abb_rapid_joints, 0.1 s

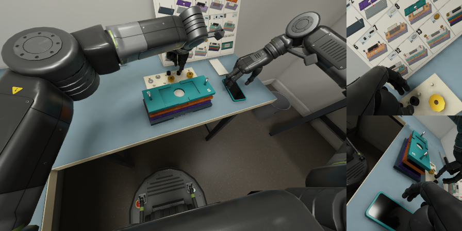R joints 101 73 -82 84 125 -87 -77, 479 -384 39, 0 1 -100, 1 100 1, 77, tips 15 1 124, 23 92 125, 6 93 125, -10 40 66, -22 39 60. L joints 110 -11 -94 61 -117 81 -101, 611 -149 51, 0 1 -100, -100 -7 0, 27, tips 15 -26 124, 23 -68 125, 6 -68 126, -10 -40 66, -21 -39 59. Torso joints 145. Base. Camera 179 -19 400, 47 -13 -87, -20 -98 4
T_ROB_R: MoveAbsJ [100.6,72.5,-82.3,84.4,125.1,-86.8,-77.0], vmax, fine, tool0;
T_ROB_R: g_MoveTo 76.6;
T_ROB_R: Set_thumb [15.3,0.8,124.2];
T_ROB_R: Set_index [23.3,92.1,125.2];
T_ROB_R: Set_middle [6.4,92.7,125.2];
T_ROB_R: Set_ring [-9.8,40.5,66.2];
T_ROB_R: Set_little [-21.6,38.7,59.7];
T_ROB_L: MoveAbsJ [110.5,-11.0,-93.9,60.9,-117.3,80.6,-101.2], vmax, fine, tool0;
T_ROB_L: g_MoveTo 27.1;
T_ROB_L: Set_thumb [14.6,-25.7,124.4];
T_ROB_L: Set_index [23.5,-67.7,125.4];
T_ROB_L: Set_middle [6.2,-67.8,125.6];
T_ROB_L: Set_ring [-10.1,-40.0,65.8];
T_ROB_L: Set_little [-21.2,-39.0,59.2];
Set_torso [144.6];
Set_base [0.0,0.0,0.0];

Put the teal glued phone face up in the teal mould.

T_ROB_R: MoveAbsJ [99.6,72.4,-82.5,84.5,125.0,-85.7,-77.5], vmax, fine, tool0;
T_ROB_R: Set_index [23.3,91.9,125.2];
T_ROB_R: Set_middle [6.4,92.6,125.2];
T_ROB_R: Set_ring [-9.8,40.6,66.2];
T_ROB_R: Set_little [-21.4,38.7,59.7];
T_ROB_L: g_MoveTo 27.5;
T_ROB_L: Set_thumb [14.7,-25.6,124.4];
T_ROB_L: Set_index [23.5,-68.1,125.4];
T_ROB_L: Set_middle [6.2,-67.9,125.6];
T_ROB_L: Set_ring [-10.2,-39.9,65.8];
T_ROB_L: Set_little [-21.5,-38.8,58.8];
Set_base [0.2,0.0,0.0];
